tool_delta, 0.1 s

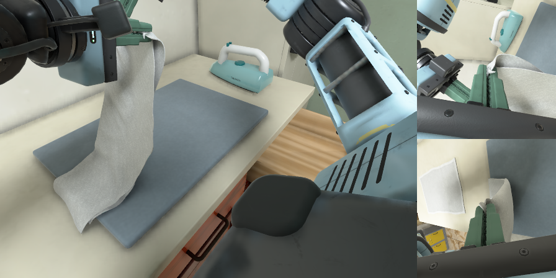R -169 92 447, -55 79 -27, 44 55 71, 3. L -99 89 357, 42 24 87, -15 97 -19, 3. Head -52 40. Camera 1299, 0 64 77, 100 0 0

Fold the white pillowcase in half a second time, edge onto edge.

R500504497499500500502 L501500505500500500503
